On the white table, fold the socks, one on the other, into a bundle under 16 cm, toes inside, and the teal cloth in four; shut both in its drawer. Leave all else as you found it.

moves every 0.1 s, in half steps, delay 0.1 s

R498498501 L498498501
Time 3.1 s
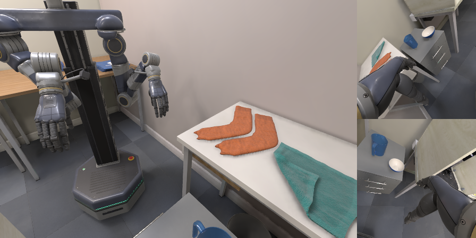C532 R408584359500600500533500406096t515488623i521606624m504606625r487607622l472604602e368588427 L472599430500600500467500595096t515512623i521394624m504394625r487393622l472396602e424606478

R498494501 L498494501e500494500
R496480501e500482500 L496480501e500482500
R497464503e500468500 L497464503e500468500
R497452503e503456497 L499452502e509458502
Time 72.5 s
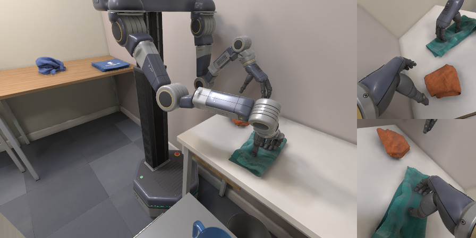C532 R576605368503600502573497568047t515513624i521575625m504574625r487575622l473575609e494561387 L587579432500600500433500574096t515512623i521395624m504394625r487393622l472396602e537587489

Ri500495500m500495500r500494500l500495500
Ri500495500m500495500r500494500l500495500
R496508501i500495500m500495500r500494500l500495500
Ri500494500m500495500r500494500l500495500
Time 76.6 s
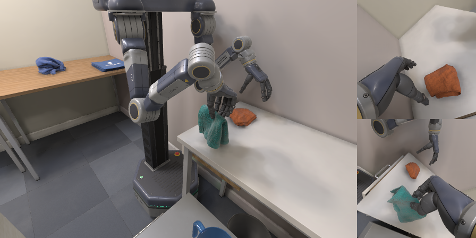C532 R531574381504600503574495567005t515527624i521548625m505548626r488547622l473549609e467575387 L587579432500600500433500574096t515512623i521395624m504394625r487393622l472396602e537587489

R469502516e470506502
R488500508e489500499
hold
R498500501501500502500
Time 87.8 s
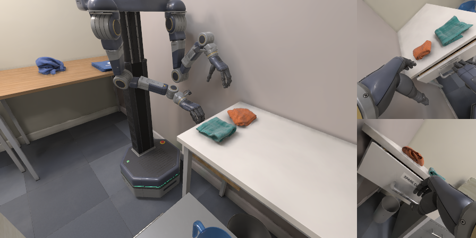C532 R530630447537584461558446439027t515526624i521567626m504568625r488568622l473570609e419583492 L552579471500600500433500574096t515512623i521395624m504394625r487393622l472396602e502587527

R513534484500504497500
R509526489
R506516492500502500500
hold
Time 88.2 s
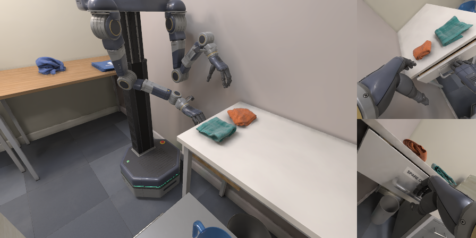C532 R533636444536584460556446438027t515526624i521567626m504568625r488568622l473570609e425583491 L552579471500600500433500574096t515512623i521395624m504394625r487393622l472396602e502587527

hold
R498498501
hold
Rt500504500i500495500m500495500r500496500l500496500
Rt500505500r500495500l500495500
Rt500505500i500494500m500495500r500495500l500495500
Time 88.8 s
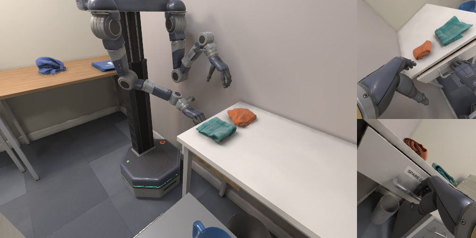C532 R533636444536584460556446438023t515527624i521565626m504566626r488566622l472568609e425583491 L552579471500600500433500574096t515512623i521395624m504394625r487393622l472396602e502587527

Rt500504500i500494500m500495500r500495500l500495500
Rt500504500i500494500m500495500r500495500l500495500
Rt500504500i500494500m500494500r500495500l500495500
Rt500504500i500494500m500494500r500495500l500495500
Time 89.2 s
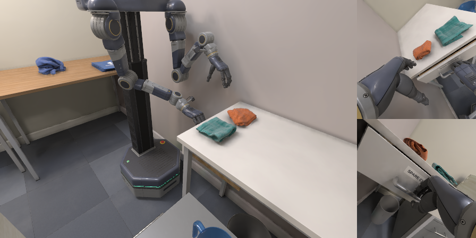C532 R533636444536584460556446438011t515533624i521558626m504559626r488560622l472562609e425583491 L552579471500600500433500574096t515512623i521395624m504394625r487393622l472396602e502587527

Rt500504500i500494500m500494500r500495500l500495500
Rt500505500i500499499m500494500r500500499l500494500
Rt500505500r500502500l500495500
Rt500506498i500494498m500498499r500499500l501499500
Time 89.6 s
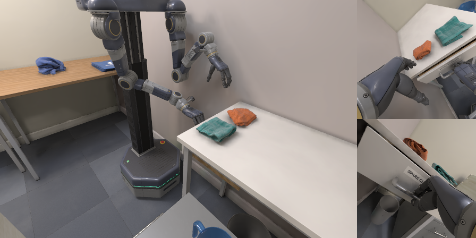C532 R533636444536584460556446438001t515537625i521554626m504552626r488557621l472556610e425583491 L552579471500600500433500574096t515512623i521395624m504394625r487393622l472396602e502587527

Rt502519492i499486496m500496497r500498499l501497499
Rt504530484i498480492m500493495r500496498l501496499
Rt504533482i498479490m501492495r500496498
Ri497479490r500498499l501496499
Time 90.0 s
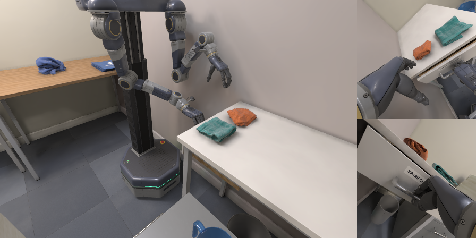C532 R533636444536584460557446438000t515539623i522551626m504549624r488555620l472556610e425583491 L552579471500600500433500574096t515512623i521395624m504394625r487393622l472396602e502587527

Rm501494498
Rm500495498l502495498
hold
hold
R494498505
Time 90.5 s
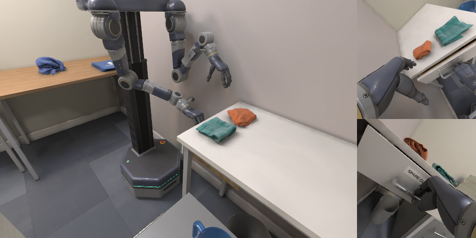C532 R533636444536584459557446438000t515539623i522551626m505548624r487555620l472555609e425583491 L552579471500600500433500574096t515512623i521395624m504394625r487393622l472396602e502587527

R489498509
R482498519
R474498528
R463498540
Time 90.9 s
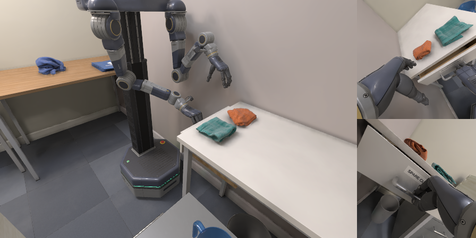C532 R530636447536584459557446438000t515539623i522551626m505548624r487555620l472555609e423584490 L552579471500600500433500574096t515512623i521395624m504394625r487393622l472396602e502587527

R455498549
R449498554i497479490m500497498l501496499
R446498557
R447498559
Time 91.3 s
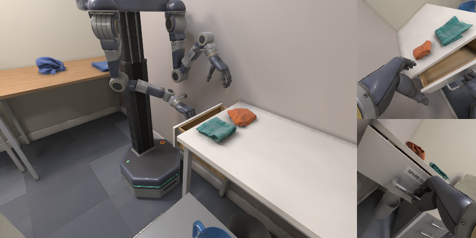C532 R519636459537584459557445438000t515539623i521551626m505549624r487555620l472555610e410585486 L552579471500600500433500574096t515512623i521395624m504394625r487393622l472396602e502587527

R446498557
R446498557e465490514
R449498554
R457500548
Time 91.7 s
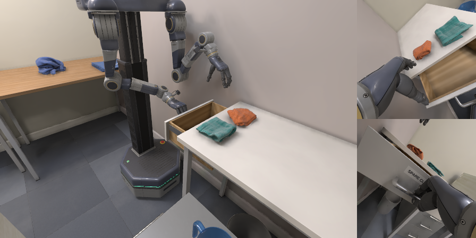C532 R508636472536584459557446438000t515539623i521551626m505549624r487555620l472555610e402583488 L552579471500600500433500574096t515512623i521395624m504394625r487393622l472396602e502587527

R465498539
R475498527
R485500516
Rt505532483i498478489m500498499l503495498
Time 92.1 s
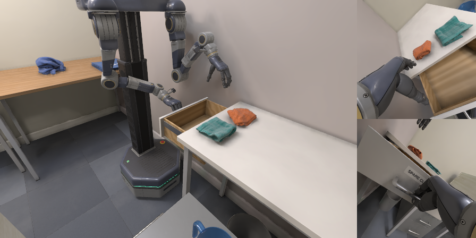C532 R503636478536584459557445438000t515539623i521551626m505549624r487555620l472555610e399582489 L552579471500600500433500574096t515512623i521395624m504394625r487393622l472396602e502587527

hold
hold
Rl502496499
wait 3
R498500501t502517493i499488495m500499499r500499500l501498499
Rt501500500i500499500m500499500r500499500l500499500
Rt500499500i499501500m500502500r500502500l500502500
Rt500498500i500503500m500503500r500503500l500503500
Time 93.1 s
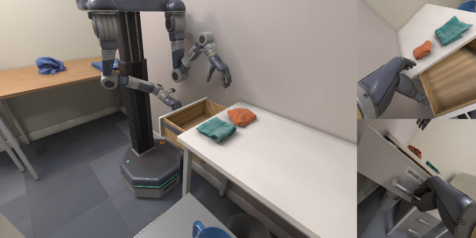C532 R503636478536584459556446438000t515537624i522553627m504550624r487555620l472556610e399582489 L552579471500600500433500574096t515512623i521395624m504394625r487393622l472396602e502587527

Rt500498499i499502499m500504500r500504500
Ri500502499r500501500l500503500
Ri500503499r500498500
Ri500505499
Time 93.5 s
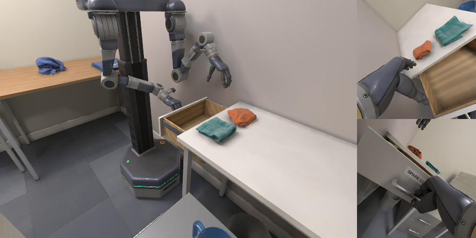C532 R503636478536584460556446438004t515535623i521554627m504553624r487557620l473560609e399582489 L552579471500600500433500574096t515512623i521395624m504394625r487393622l472396602e502587527

Rt500497501i500511498m500506501r500503500l500505500
Rt500498501i500508499m500507500r500505501l500504500
Ri500504500m500506500
Ri500500501
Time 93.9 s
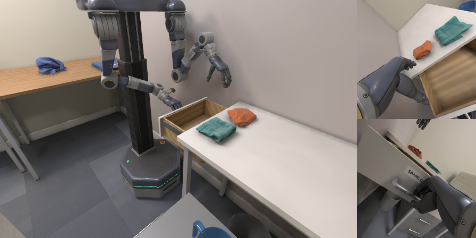C532 R503636478536584460556446438013t515533624i521562625m504559625r487560621l473564609e399582489 L552579471500600500433500574096t515512623i521395624m504394625r487393622l472396602e502587527

Rt500496501i500502501m500505501r500505500l500503500
hold
Rt500497500
hold
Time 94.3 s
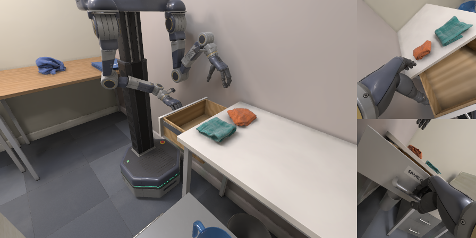C532 R503636478536584460556446438019t515529624i521564626m504563625r487565621l473567610e399582489 L552579471500600500433500574096t515512623i521395624m504394625r487393622l472396602e502587527

Rm499503501
Rm499503500
R498498501t500498500i500502499m499506500r500502500l500502500
R497496503
R491484508t500498500i500502500m500505501
R485468516
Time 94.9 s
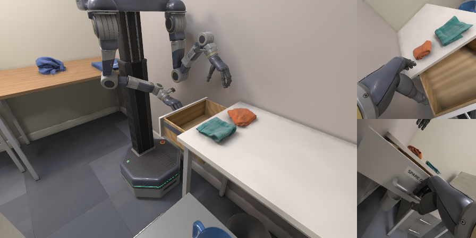C532 R502635478536584460556446438024t515528624i521566625m503568625r487567621l473569609e399582489 L552579471500600500433500574096t515512623i521395624m504394625r487393622l472396602e502587527

R480454523500498500500t500497500i500503500m501502500r500503500l500503500
R474440522501496502500e461480516
R478432511504490505500t500494500i500506500m500503500r500505500l500506500e451476513
R488430495506482510500
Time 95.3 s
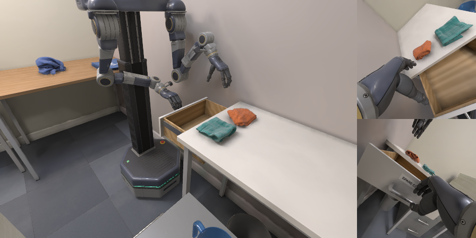C532 R497622483536585463560448439031t515524624i521570625m504571625r487571621l473572610e389577492 L552579471500600500433500574096t515512623i521395624m504394625r487393622l472396602e502587527

R495432478509476513500t500493500i500506500m500505500r500506500l500506500
R499432469510470512500m500504500
R504434462510468512500t500495500i500505500m500505500r500505500l500505500 L500500497
R509436458509470513500 L502500493
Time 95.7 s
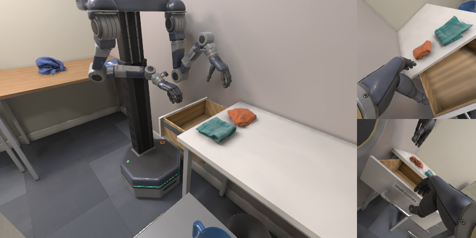C532 R497608477534591478577460450044t515517624i521576625m504576625r487577621l473579610e381572494 L552580471500600500433500574096t515512623i521395624m504394625r487393622l472396602e502587527

R516444452506470513500t500497500m500503500r500502500 L505500485
R528456444505470515500 L515502471
R539466438505468515500i500502500r500502500l500502500 L522504458
R547472433503466513500m500501500 L525506447
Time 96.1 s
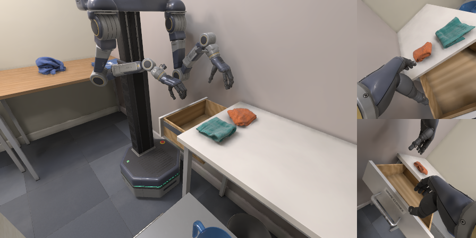C532 R503598465527595488590470468049t515515624i521579625m504579626r487579621l473581610e391581485 L555580465500600500433500574096t515512623i521395624m504394625r487393622l472396602e505586524

R554474427502464514500t500498500m500502500r500502500 L529506438
R555476423502464514500m500501500 L529506438
R555474423502466514500t500498500i500502500m500502500r500502500l500501500 L530506440
R554474422502466514500m500501500 L530506440
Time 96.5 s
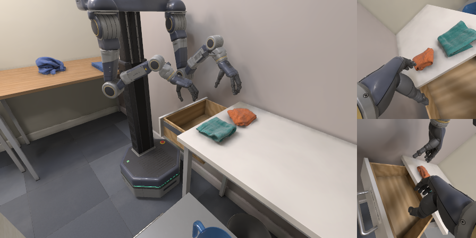C532 R515592448518598496598481493052t515513624i521580625m504581626r487581621l473583610e416588464 L562582451500600500433500574096t515512623i521395624m504394625r487393622l472396602e511583515

R554474422500466513500t500498500m500502500r500502500l500502500 L530506440
R554474422500466513500 L530506440
R555474423500466513500 L528508441i500499500
R557482425500466513500 L525508449
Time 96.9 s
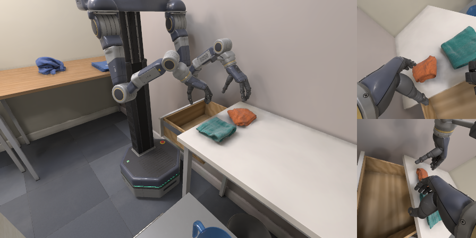C532 R527587430508600500598492519055t514511624i521581625m504582625r487583621l473585610e437581440 L569584437500600500433500574096t515512623i521394624m504394625r487393622l472396602e516579507

R560492429499466511500 L520510459
R563504435496466511500 L516514470
R562516441495468512500 L513520481
R559524449494470511500 L509522489
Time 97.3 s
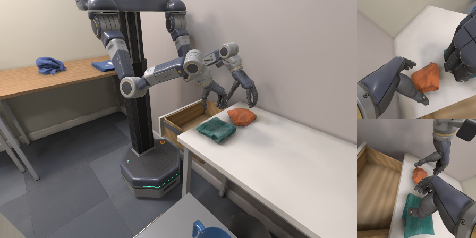C532 R541588415497600499590503544056t514511624i521582625m504582625r487583621l473585610e453565425 L573588430500600500433500574096t515512623i521395625m504394625r487393622l472396602e518576504

R553526457492474509500 L509524492
R538530467494478508500 L506532495
R526534478495482504500 L503542497
R511536491496488501500 L500548500
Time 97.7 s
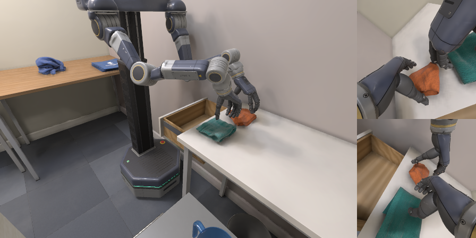C532 R550595407492600495580510559056t514511624i521582625m504582625r487583621l473585610e466550422 L575595428500600500433500574096t515512623i521395625m504394625r487393622l472396602e517577505

R500532500496494501500 L498548501
R496524501498496501500 L497538503
R497516503 L498524501
L498512501
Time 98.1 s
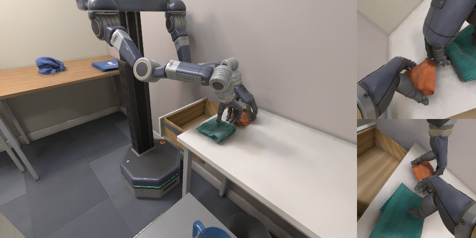C532 R551600406491599493578511562056t514511624i521582625m504582625r487583621l473585610e468549423 L575604428500600500433500574096t515512623i521395625m504394625r487393622l472396602e516579508

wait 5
R496498501
hold
R496498501
hold
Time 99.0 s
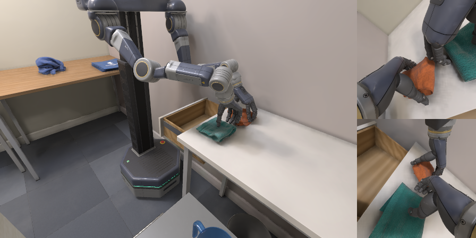C532 R550600406491599493578511562056t514511624i521582625m504582625r487583621l473585610e467549423 L575604428500600500433500574096t515512623i521395625m504394625r487393622l472396602e516579508

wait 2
R498502501 L498500501
R500512503 L497508500
R500522503 L497514500t500499500i500501500r500504500l500503502
R498518501 L498512501t500492502i500504501m500502500r500507500l500505503
